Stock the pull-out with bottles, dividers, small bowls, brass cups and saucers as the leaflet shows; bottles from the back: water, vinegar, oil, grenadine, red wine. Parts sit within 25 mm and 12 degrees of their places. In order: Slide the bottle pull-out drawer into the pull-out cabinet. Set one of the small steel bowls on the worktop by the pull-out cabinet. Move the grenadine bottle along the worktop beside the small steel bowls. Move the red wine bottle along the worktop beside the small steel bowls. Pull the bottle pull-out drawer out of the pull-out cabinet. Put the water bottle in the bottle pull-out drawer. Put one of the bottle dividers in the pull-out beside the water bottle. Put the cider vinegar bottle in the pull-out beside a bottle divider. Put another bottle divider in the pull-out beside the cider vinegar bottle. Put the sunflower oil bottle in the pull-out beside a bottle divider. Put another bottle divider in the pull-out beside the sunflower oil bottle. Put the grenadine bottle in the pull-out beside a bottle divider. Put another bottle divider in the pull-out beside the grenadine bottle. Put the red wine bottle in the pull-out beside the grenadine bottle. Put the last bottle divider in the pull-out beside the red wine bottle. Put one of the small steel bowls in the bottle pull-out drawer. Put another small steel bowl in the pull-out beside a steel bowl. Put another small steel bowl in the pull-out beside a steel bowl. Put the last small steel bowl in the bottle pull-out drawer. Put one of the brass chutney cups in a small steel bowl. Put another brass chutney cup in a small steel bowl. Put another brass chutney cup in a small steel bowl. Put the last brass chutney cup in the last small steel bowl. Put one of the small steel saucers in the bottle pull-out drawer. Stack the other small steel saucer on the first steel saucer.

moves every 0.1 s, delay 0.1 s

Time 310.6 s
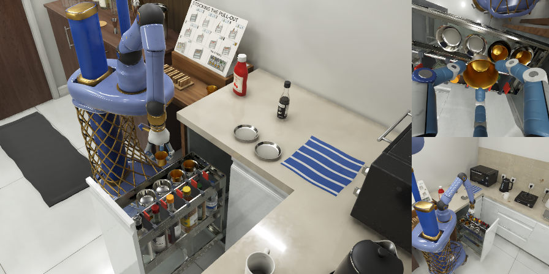C540 R450766531500600501587500550052t500466646i530517646m470517646e450626562

R495545492
R499543498499501500500
R500534501
R500524501499501499500
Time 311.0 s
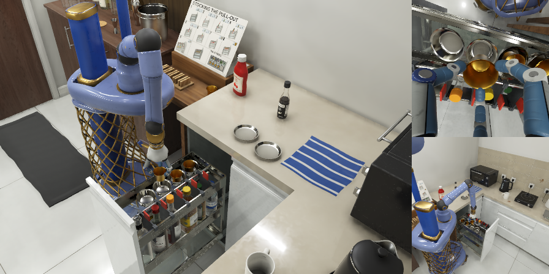C540 R448785528499600501588500548052t500466646i530517646m470517646e448641546

R500512500
R500503500
hold
hold
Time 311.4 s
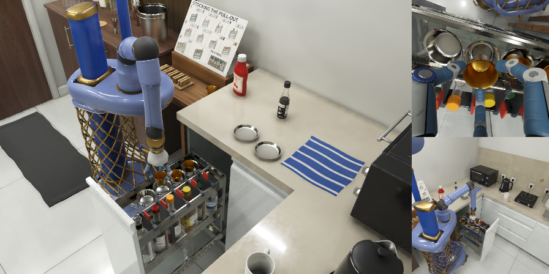C540 R449790528500600500588500547052t500466646i530517646m470517646e446647542

R500503500
R500507500
R500513500
R500519501
